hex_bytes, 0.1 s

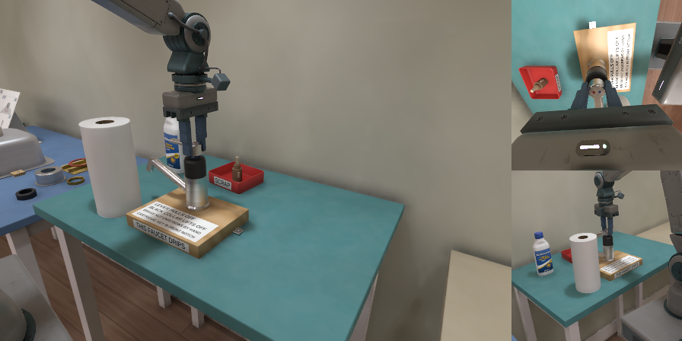R -130 212 639, 0 100 0, -56 0 -83, 30. Camera 385, 0 38 92, 100 -1 0

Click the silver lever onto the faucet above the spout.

800800800800800800FED
